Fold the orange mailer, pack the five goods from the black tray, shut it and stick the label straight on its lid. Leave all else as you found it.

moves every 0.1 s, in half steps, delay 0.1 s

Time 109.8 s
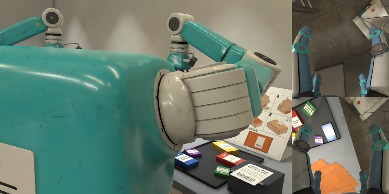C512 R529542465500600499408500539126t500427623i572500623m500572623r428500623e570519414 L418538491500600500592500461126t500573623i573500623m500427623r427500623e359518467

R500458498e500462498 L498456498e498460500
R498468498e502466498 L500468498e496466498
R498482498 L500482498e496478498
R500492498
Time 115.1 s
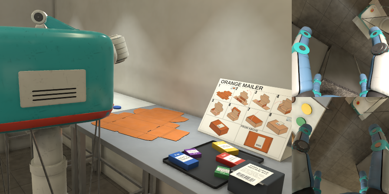C512 R370534580501600500417501444126t500427623i572500623m500572623r428500623e436509587 L288530502500600500583500556126t500573623i573500623m500427623r427500623e276509438

B509528475
B501528474
B497527474
B497526482
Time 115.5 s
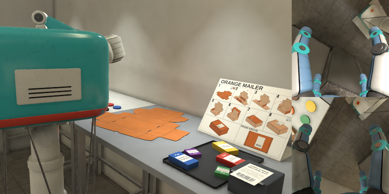C512 R370534587501600500415501447126t500427623i572500623m500572623r428500623e436509591 L285530511500600500585500553126t500573623i573500623m500427623r427500623e271509448

B499525479
B500524468
R502498500 B501524455
B502522450
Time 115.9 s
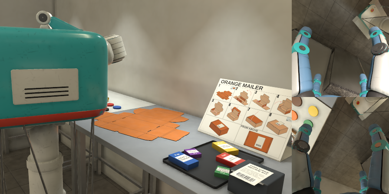C512 R375534589501600500412501452126t500427623i572500623m500572623r428500623e441509590 L286530518500600500587500549126t500573623i573500623m500427623r427500623e269509456

R502498500 L500498500 B503520443
L500500502 B504519434
B505517427
B506515421
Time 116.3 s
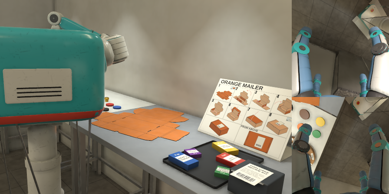C512 R388534595501600500407501463126t500427623i572500623m500572623r428500623e453510588 L290530536500600500593500537126t500573623i573500623m500427623r427500623e265509476

R502498498 B508512416
B508510414
R502498500 L502498502 B509507409
B510504409
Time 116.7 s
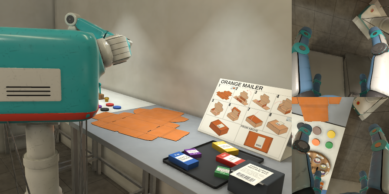C512 R409534600501600499401501483126t500427623i572500623m500572623r428500623e472510580 L302530562500600500598500518126t500573623i573500623m500427623r427500623e265509509

B511501409
B512498409
B514495411
R502498500 B515492414
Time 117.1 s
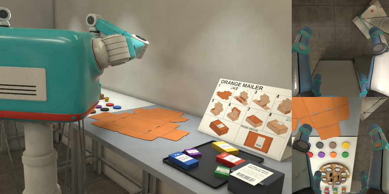C512 R437534600501600499400501509126t500427623i572500623m500572623r428500623e492510565 L323530591500600500600500492126t500573623i573500623m500427623r427500623e274509549

L502498500 B515489419
B516485427
B515482439
B514480445
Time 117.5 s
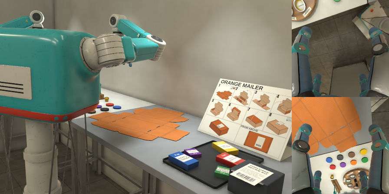C512 R467534594500600499407500537126t500427623i572500623m500572623r428500623e510510544 L356530617500600500593500464126t500573623i573500623m500427623r427500623e297509591

B512477448
L500496498 B511474452
B510471455
B508469460
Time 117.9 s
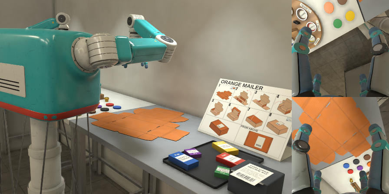C512 R489534585500600499417500556126t500427623i572500623m500572623r428500623e520510527 L385530632500600500583500444126t500573623i573500623m500427623r427500623e322509620

R498496500 B507467465
B506465471
R500498500 B505463477
L498498498 B503461483
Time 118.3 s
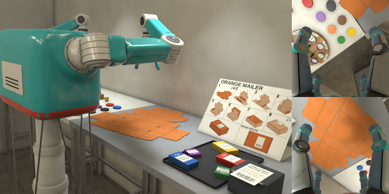C512 R504534575500600499428500570126t500427623i572500623m500572623r428500623e525509512 L410530639500600500572500431126t500573623i573500623m500427623r427500623e346509638

B502460490
R494494495 L494496495 B500499505
B500498518
B499497515
